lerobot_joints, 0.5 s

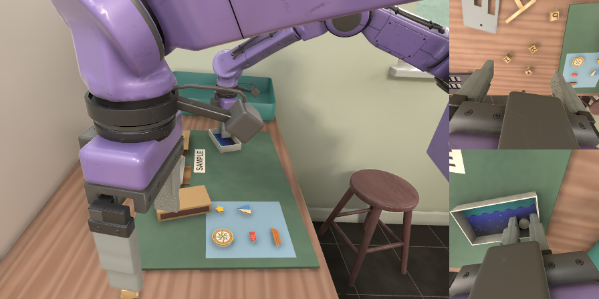R joints 117 1 -19 65 38 -63 -36, 613 -361 25, 0 1 -100, 52 -86 0, 20. L joints 145 17 14 76 3 -86 34, 580 280 231, 0 0 -100, 0 -100 0, 94. Torso joints 687. Base. Camera 473 488 466, 14 -85 -51, -98 -18 5
{"right_j1.pos": 116.5, "right_j2.pos": 1.3, "right_j3.pos": -19.0, "right_j4.pos": 65.2, "right_j5.pos": 38.0, "right_j6.pos": -63.4, "right_j7.pos": -36.5, "right_grip.pos": 21, "left_j1.pos": 144.8, "left_j2.pos": 16.5, "left_j3.pos": 13.8, "left_j4.pos": 76.0, "left_j5.pos": 2.8, "left_j6.pos": -86.2, "left_j7.pos": 34.2, "left_grip.pos": 100, "t1.pos": 686.8, "forward.pos": 0.0, "left.pos": 0.0, "turn_left.pos": 0.0}

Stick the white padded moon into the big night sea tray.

{"right_j1.pos": 119.3, "right_j2.pos": 4.7, "right_j3.pos": -15.9, "right_j4.pos": 66.6, "right_j5.pos": 40.0, "right_j6.pos": -64.7, "right_j7.pos": -38.7, "right_grip.pos": 21, "left_j1.pos": 144.8, "left_j2.pos": 16.5, "left_j3.pos": 13.8, "left_j4.pos": 76.0, "left_j5.pos": 2.8, "left_j6.pos": -86.2, "left_j7.pos": 34.3, "left_grip.pos": 100, "t1.pos": 686.8, "forward.pos": 0.0, "left.pos": 0.0, "turn_left.pos": 0.0}
